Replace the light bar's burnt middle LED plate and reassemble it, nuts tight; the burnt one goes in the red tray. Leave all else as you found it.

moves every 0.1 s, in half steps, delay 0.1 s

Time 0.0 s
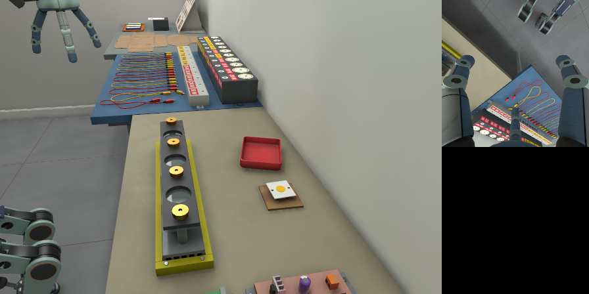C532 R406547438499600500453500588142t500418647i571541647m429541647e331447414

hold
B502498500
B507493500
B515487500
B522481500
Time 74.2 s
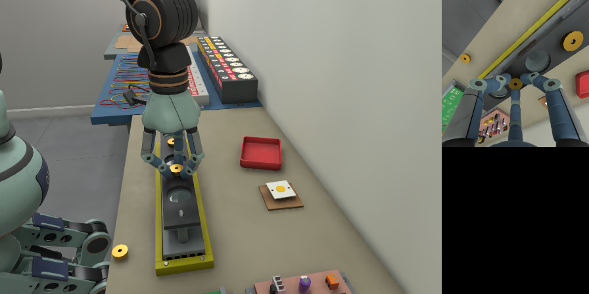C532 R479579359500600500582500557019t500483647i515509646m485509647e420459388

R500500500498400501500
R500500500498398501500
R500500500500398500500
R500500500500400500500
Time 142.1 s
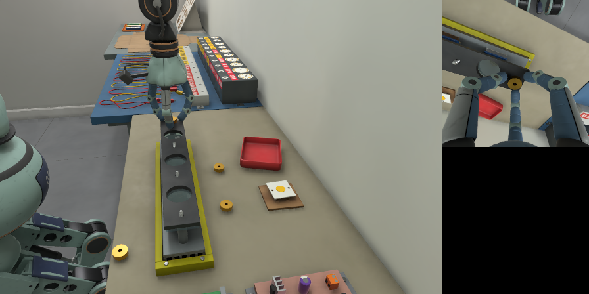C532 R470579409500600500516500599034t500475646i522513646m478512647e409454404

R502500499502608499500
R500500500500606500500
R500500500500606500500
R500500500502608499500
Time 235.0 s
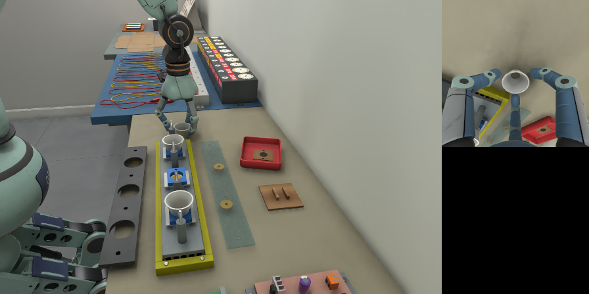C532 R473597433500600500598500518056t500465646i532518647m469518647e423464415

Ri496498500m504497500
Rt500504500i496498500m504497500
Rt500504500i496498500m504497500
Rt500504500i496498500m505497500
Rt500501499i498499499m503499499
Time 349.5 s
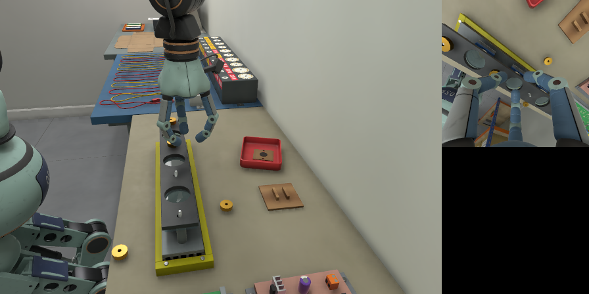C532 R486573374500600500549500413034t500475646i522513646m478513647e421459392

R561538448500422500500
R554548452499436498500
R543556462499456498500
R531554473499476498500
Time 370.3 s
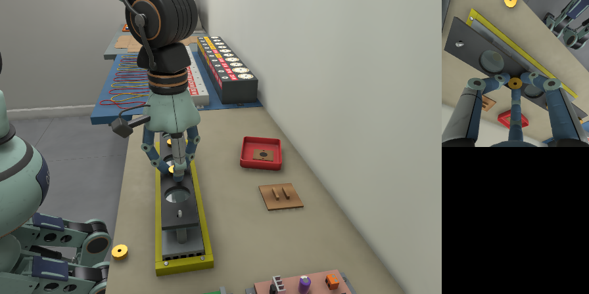C532 R479579359500600500491500600020t500482647i515509647m486510647e420459387

R500500500502618499500
R500500500500616500500i482489489
R500498500500620500500
R500498500502620499500
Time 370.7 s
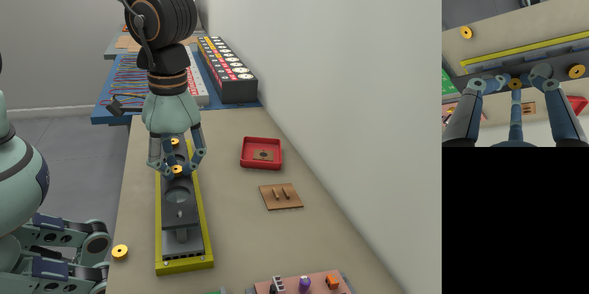C532 R479580359500600500572500570018t500482646i514509646m487510646e420459387

R500500500502616499500
R500500500500618500500
R500498500500620500500
R500498500502620499500
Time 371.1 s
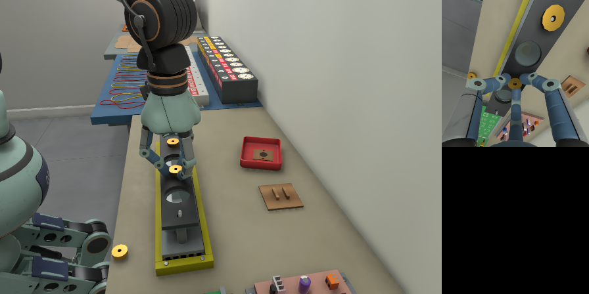C532 R479580359500600500599500488018t500482646i514509646m486510646e420459387

R498500501502620499500
R498500501500618500500
R500498500500618500500
R501498502502618499500m516487490
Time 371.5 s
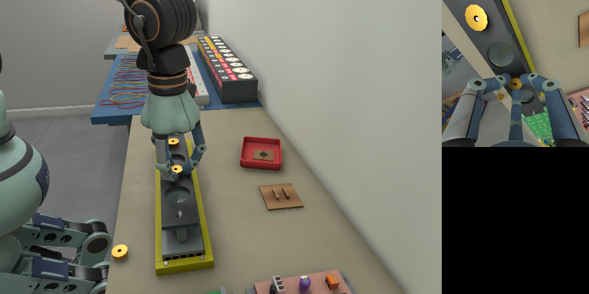C532 R479580359500600500562500422018t500483646i514509646m487510646e420459387

R501498502501616497500
R501498502500620500500
R501500502500620500500
R501500502500620500500
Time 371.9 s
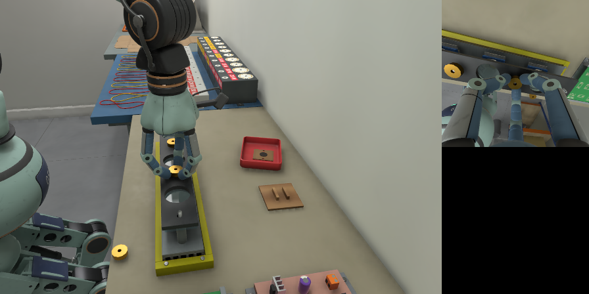C532 R479580359500600500467500406018t500483646i514509646m486510646e420459387

R501498502502618499500
R501498502502618499500
R501498502500618500500t500511495i487490493m512490493
R501500502500620500500t500504499i495497498m504496498
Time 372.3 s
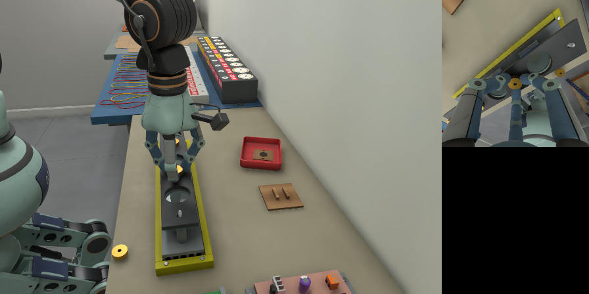C532 R479580359500600500410500456018t500483646i514509646m486510646e420459387

R501500502499610498500t500499500i501501500m499501500
R503498501500568500500t500497500i502502500m497502500
Rt500495500i504503500m496502500
R500500500t500494500i505503500m493502500
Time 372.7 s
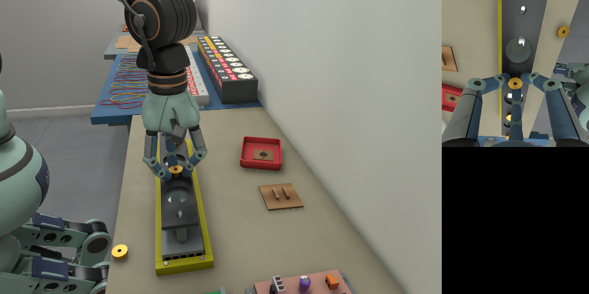C532 R479580359500600500404500529024t500480646i517511647m484512646e420459387

Rt500496500m494501500
Ri503501500m497500500
hold
R500500500500492500500
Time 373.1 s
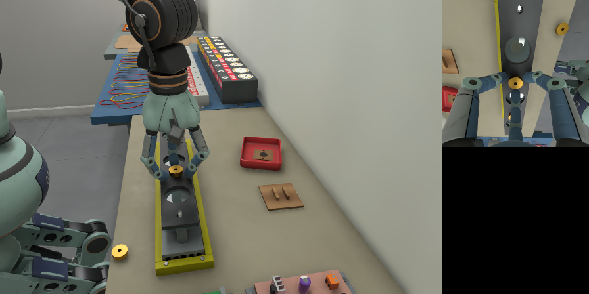C532 R479580359500600500404500529034t500475647i521513647m479513646e420459387

R500500500499452498500
R500500500499408498500
R500500500500386500500
R500500500498380501500
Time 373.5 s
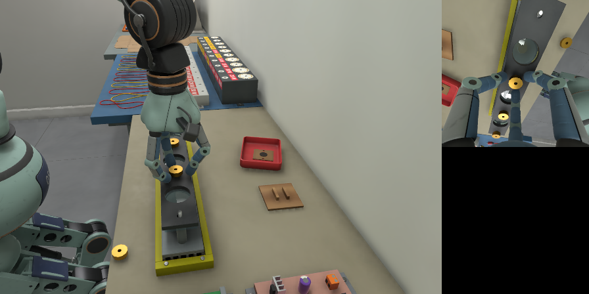C532 R479580359500600500401500484034t500475646i522513647m479513646e420459388

R499500498498380501500
R500500500500382500500
R500502500500384500500
R500500500500382500500
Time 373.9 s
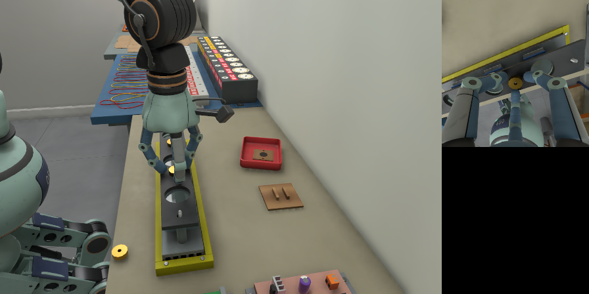C532 R479580359500600500451500413034t500475646i522513647m479513646e420459387

R500500500498380501500
R500500500498382501500
R500500500500382500500
R500500500500382500500
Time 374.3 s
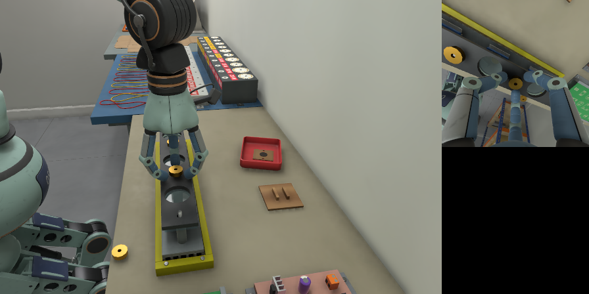C532 R479580359500600500538500407034t500475646i522513647m479513646e420459387

R499500498498382501500
R500500500498380501500
R500500500500382500500
R500500500500380500500
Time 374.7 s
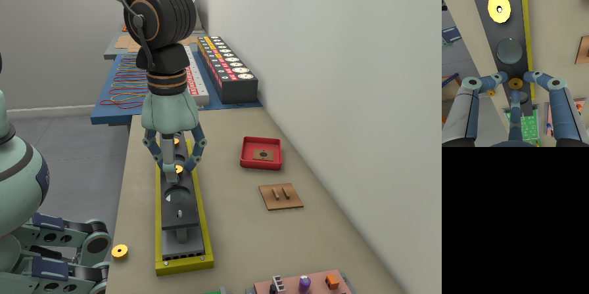C532 R479580359500600500596500471034t500475646i522513647m479513646e420459387

R500500500498382501500
R500500500498382501500
R500500500498380501500
R500500500498382501500
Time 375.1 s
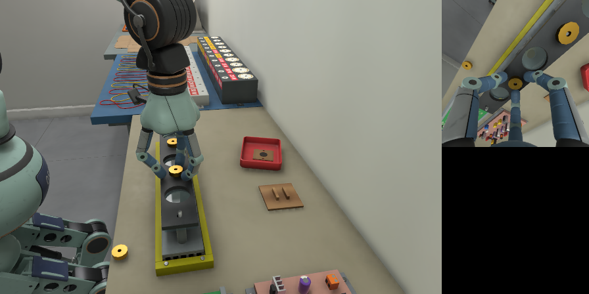C532 R479580359500600500582500557034t500475646i522513647m479513646e420459387

R500500500498382501500
R500500500500380500500
R500500500500382500500
R500500500498382501500t500505500i495497500m504497500
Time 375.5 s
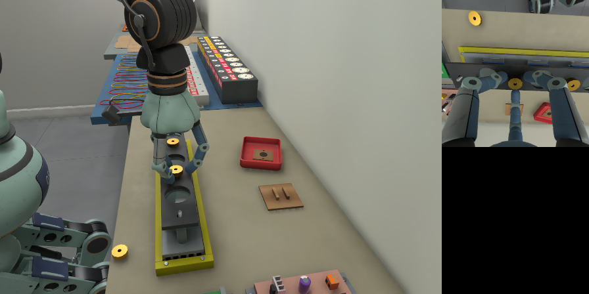C532 R479580359500600500507500600034t500475646i522513647m479513646e420459387

R500500500498384501500
R500500500498390501500t500505500i495497500
R500500500500430500500t500505500i495497499m504498500
R498500501500484500500t500505500i495497500m504498500
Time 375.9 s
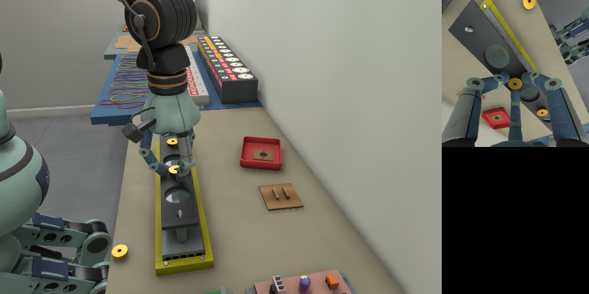C532 R479580359500600500433500574024t500480647i517510647m483510646e420459388

R500500500500546500500t500499500i499499500m504498500
R500500500502594499500t500504498i496497498m504498498
R500502500502614499500t500510495i488493493m510493494
R500502500500616500500t500516493i481490489m516489490
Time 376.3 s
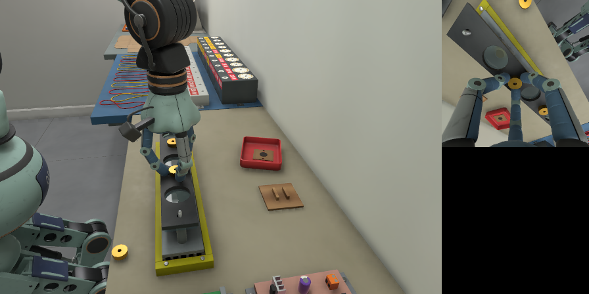C532 R479580359500600500469500595021t500481647i516509647m485510647e420459387

R500500500500620500500t500516492i480490488m518488489
R500500500502620499500i481490489m517488489
R500500500502620499500
R500498500500620500500i482489489
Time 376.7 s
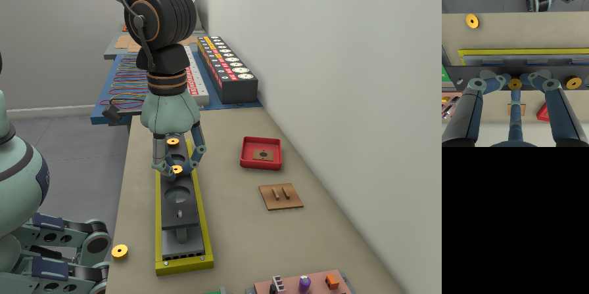C532 R479580359500600500554500584018t500483646i514509646m485510646e420459387

R500498500500620500500t500514493
R499500498502616499500
R499500498502618499500
R499498498502620499500
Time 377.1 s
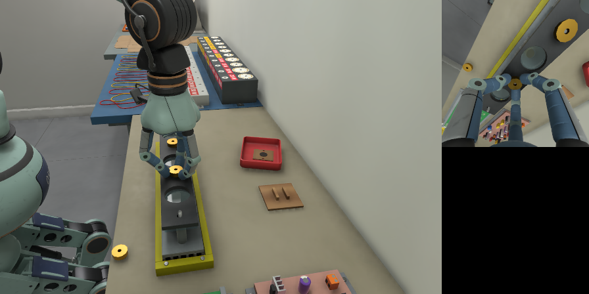C532 R479580359500600500600500510018t500483646i515509646m486510646e420459387

R497498499502618499500
R497500499502618499500
R497500499500620500500
R497498499500618500500m516486489
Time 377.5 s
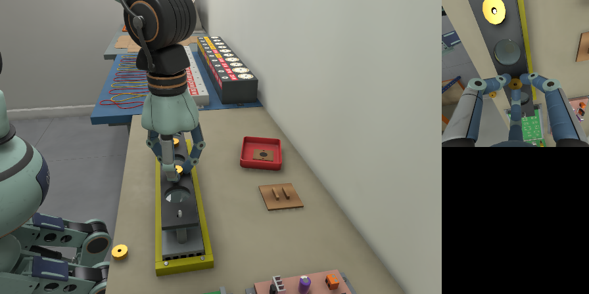C532 R479580359501600500570500428018t500483646i515509646m486510646e420459387

R498498501502616499500
R498500501502616499500
R498500501502620499500
R498498501500620500500
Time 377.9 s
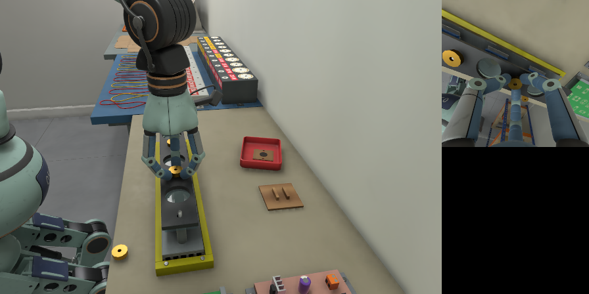C532 R479580359501600500488500401018t500483646i514509646m486509646e420459387

R498498501500618500500
R498500501502618499500
R498500501502620499500
R498498501500618500500t500511495i486492492m512490493
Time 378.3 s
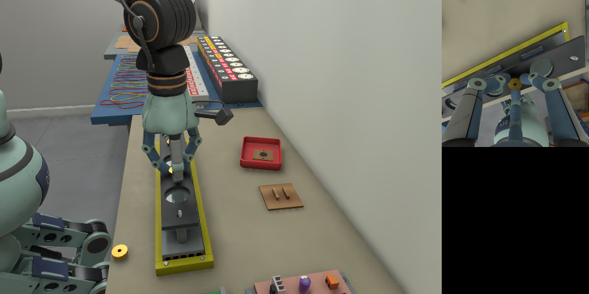C532 R479580359501600500415501447018t500483646i514509646m486509646e420459387

R499498503500618500500t500504499i495497498m504496498
R499500503502610499500t500499500i501501500m499501500
R500500500502570499500t500497500i502502500m497502500
R500500500500526500500t500496500i504503500m495502500
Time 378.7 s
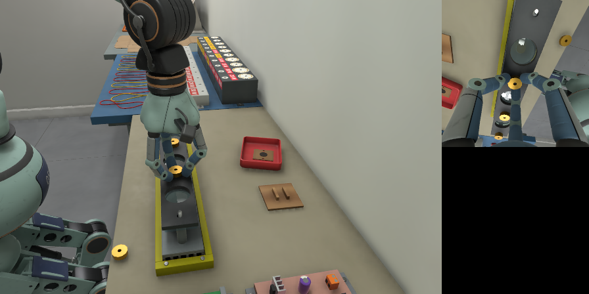C532 R479580359501600500403501525022t500481647i516509647m485510646e420459387

Rt500495500i505504500m494502500
Ri504502500
hold
hold
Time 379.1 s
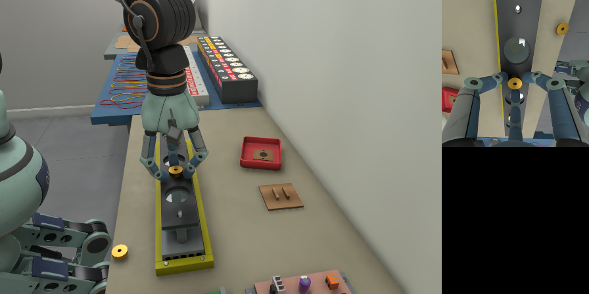C532 R479580359500600500405501530032t500476647i521512647m479512646e420459388

R500500500501450502500
R500500500499400503500
R500500500498384501500
R500500500500382500500
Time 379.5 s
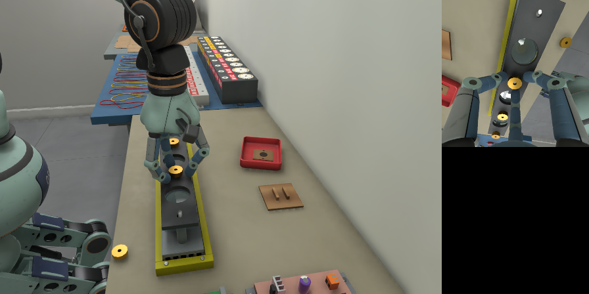C532 R479580359500600500402499483033t500475647i521512647m478513646e420459388

R500500500500382500500
R502500499498382501500
R500500500498380501500
R500500500500382500500
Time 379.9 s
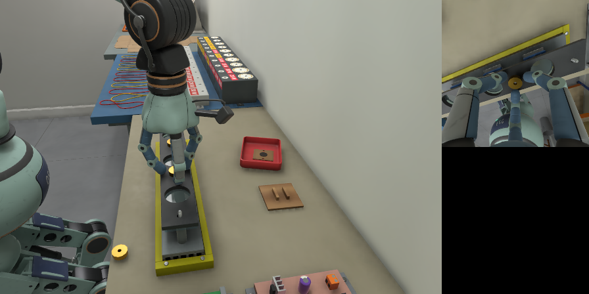C532 R479580359500600499452499412033t500475647i521512647m478513646e420459388

R500500500500384500500
R500500500498382501500
R500500500498382501500
R500500500499382503500
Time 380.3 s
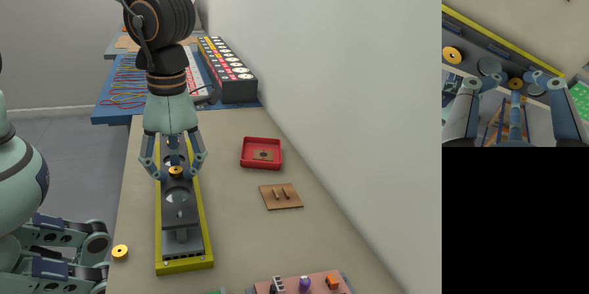C532 R479580359501600499538499407033t500475647i521512647m478513646e420459388

R500500500501382502500
R500500500500382500500
R500500500500380500500
R500500500498382501500
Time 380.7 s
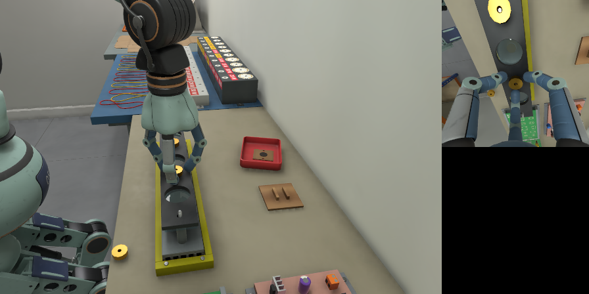C532 R479580359501600500596499472033t500475647i521512647m478513646e420459387

R500500500498382501500
R500500500500380500500
R500500500500384500500
R502500499498382501500
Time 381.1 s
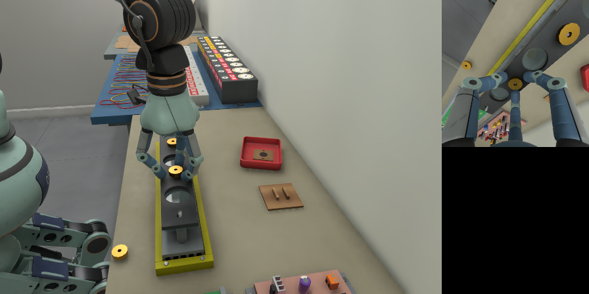C532 R479580359500600501583499556033t500475647i521512647m478513646e420459387

R500500500498382501500
R500500500500382500500
R500500500500380500500
R500500500498382501500t500505500i496497500m503498500
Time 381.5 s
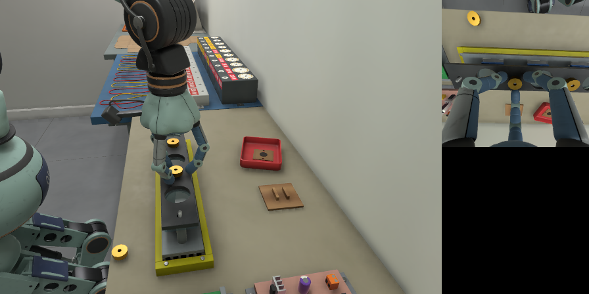C532 R479580359500600501508499600033t500475647i521512647m478513646e420459387

R500500500498382501500
R500498500500390500500t500505500i496497500m503498500
R500500500500430500500t500505500i495498500m504498500
R500500500500484500500t500503500i495498500
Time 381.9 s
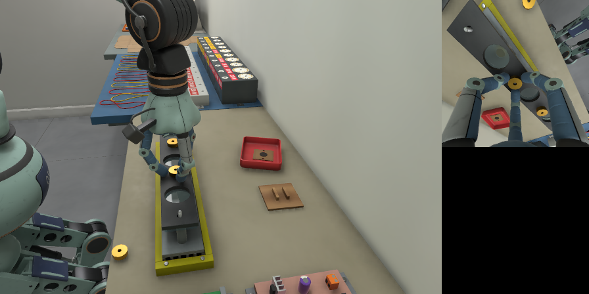C532 R479580359499600501432499574025t500480647i517510647m481511646e421459387

R500500500500546500500t500500499i495497500m504498501
R501500502500594500500i500500499m504498500
R501500502502614499500t500506498i494497497m504497498
R500502500501618497500t500515495i483492491m513491492
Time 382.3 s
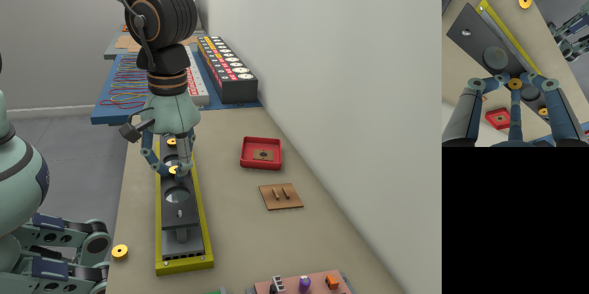C532 R479580359500600501469499595022t500480647i517508647m484510647e420459387

R500500500500620500500t500522490i474487484m521487485
R500500500500618500500t500522488i472485481m524485482
R503500501502618499500i473486481
R503500501502618499500i473487482m524484483
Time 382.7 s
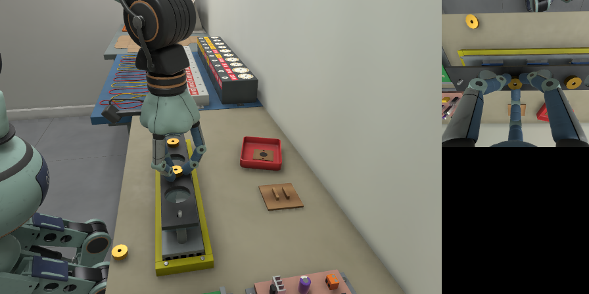C532 R479580359500600500554500584017t500484646i515507646m485510646e420459387

R502500499502618499500
R502500499500620500500i472488482
R502500499500620500500
R500498500502620499500
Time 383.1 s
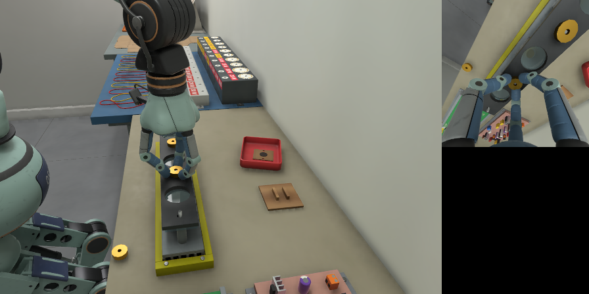C532 R479580359500600500600500510017t500484646i515507646m485510646e420459388

R499498498502618499500
R499500498500620500500
R499500498500616500500
R499498498502620499500
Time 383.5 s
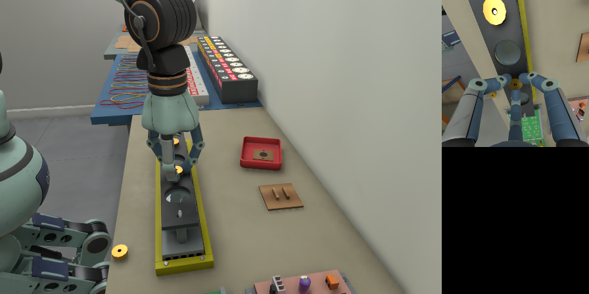C532 R479580359500600500570500429017t500484646i515507646m485510646e420459388

R499498498502618499500
R497500499500618500500t500520489i472489481m524483482
R497498499500618500500
R497498499500618500500
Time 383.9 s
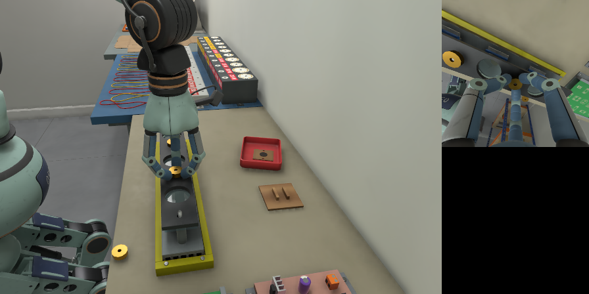C532 R479580359500600500489500401017t500484646i515507646m485510646e420459387

R498498501500620500500
R498498501500618500500
R496498502502618499500
R496498502502620499500t500515493i478491488m519487488
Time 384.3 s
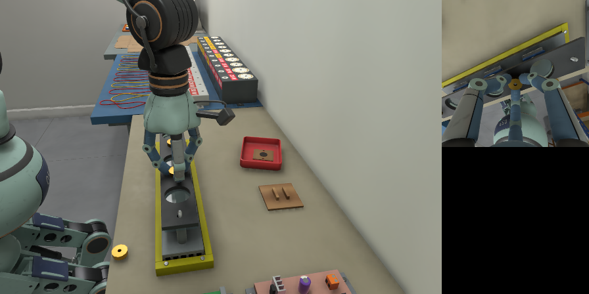C532 R479580358500600500416500445017t500484646i514508646m485509646e421459387

R496498502500620500500t500505498i492497497m507495497
R499498503500612500500t500499500i501501500m499500500
R499500503500570500500t500497499i501504499m496500500
R500500500500524500500t500496499i502505499m493500500
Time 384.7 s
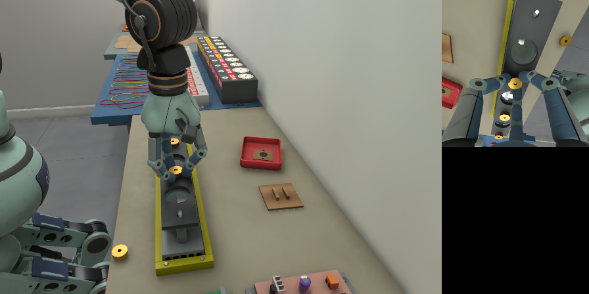C532 R479580359500600500403500525022t500481647i518506647m486513646e420459388

Rt500494499i504506499m492501500
Rt500495500m496501500
Ri503502501
Rt500500501
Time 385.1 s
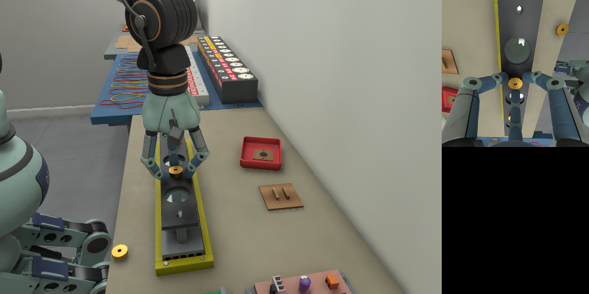C532 R479580359500600500404500529033t500475646i521512646m479512646e420459387

R500500500500492500500
R500500500501454502500
R500500500501412502500
R500500500500394500500
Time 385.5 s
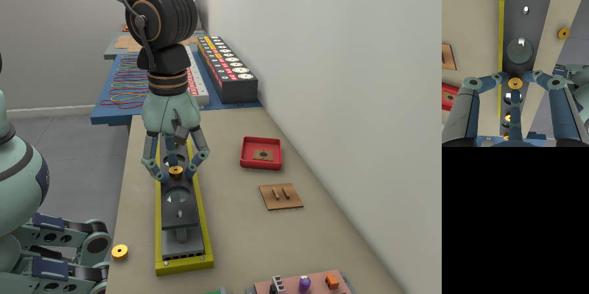C532 R479580359499600500400499505033t500476647i522512647m479512646e421460387

R498500501500390500500
R498500501500388500500
R500500500500386500500
R502500499500388500500
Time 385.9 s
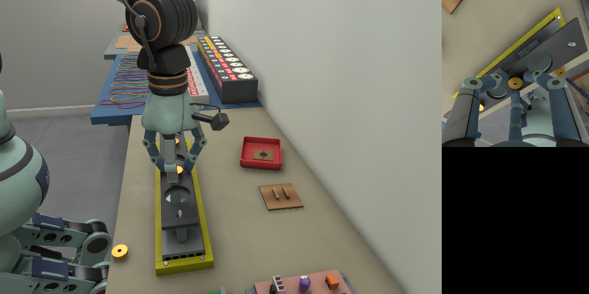C532 R479580359499600500429500429033t500476647i522512647m479512646e420459387

R500500500500388500500
R500500500498388501500
R500500500498386501500t500506500i495497500m503498501
R500500500500386500500
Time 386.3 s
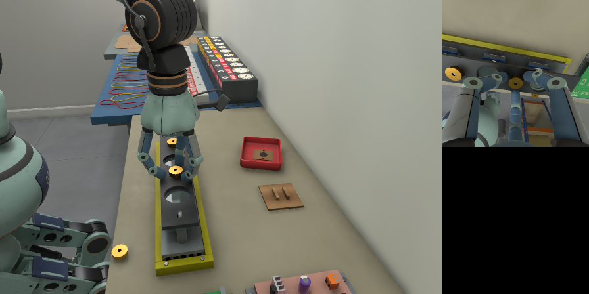C532 R479580359500600499506499400033t500476647i522512647m479512646e420459388

R500500500500396500500t500506499i495497499m504498500
R500500500500436500500t500506500i494497500m505497500
R500500500500484500500t500501500m505497500
R500500500500542500500t500501500i499500500m501499500
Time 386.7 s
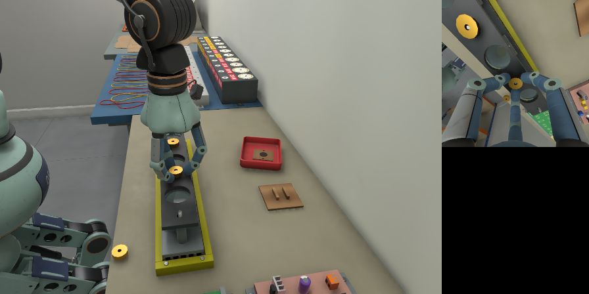C532 R479580359500600500561500421022t500482647i516509647m483510647e420459388

R500500500500588500500t500510495i488493493m512493493
R500502500500608500500t500520489i476487484m523487485
R501500497502610499500t500526484i468483476m529483478
R499498498502608499500i469486477m527482479
